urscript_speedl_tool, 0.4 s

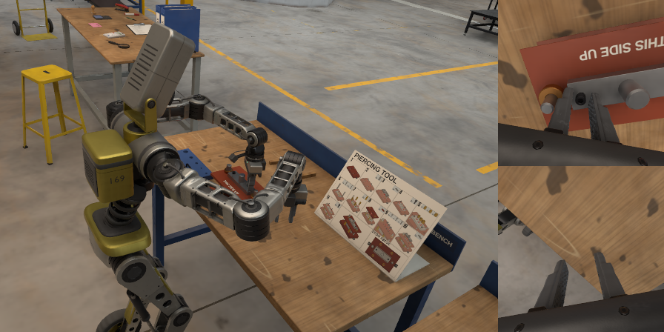R 199 840 1094, 0 100 0, 100 0 6, 35. L 99 904 1361, -1 100 0, -16 0 99, 22. Base. Camera 1032, 5 51 86, 99 -10 0

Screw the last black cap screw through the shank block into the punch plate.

speedl(in_tool([0.000, 0.000, 0.000, 0.00, 0.00, 0.00]), a=5) # right
rq_move(173) # right
speedl(in_tool([0.000, 0.000, 0.000, 0.02, 0.00, -2.14]), a=5) # left
rq_move(207) # left
set_base([0.000, 0.000, 0.000])
